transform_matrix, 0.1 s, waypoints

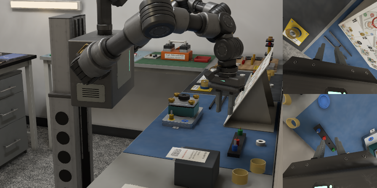R 563 -286 143, -1 1 -100, -90 44 1, 32. L 537 342 140, 0 0 -100, 46 -89 0, 32. Base. Camera 583 -1597 566, -22 94 -28, 97 23 0
right matrix: -0.442 -0.897 -0.009 0.563 -0.897 0.442 0.012 -0.286 -0.007 0.013 -1.000 0.143; gripper: 0.032
left matrix: 0.888 0.460 0.001 0.537 0.460 -0.888 0.002 0.342 0.002 -0.001 -1.000 0.140; gripper: 0.032
base: 0.000 0.000 0.000

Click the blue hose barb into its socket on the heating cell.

right matrix: -0.595 -0.804 -0.002 0.601 -0.804 0.595 0.005 -0.324 -0.003 0.005 -1.000 0.105
left matrix: 0.888 0.460 0.000 0.538 0.460 -0.888 0.003 0.341 0.002 -0.003 -1.000 0.140
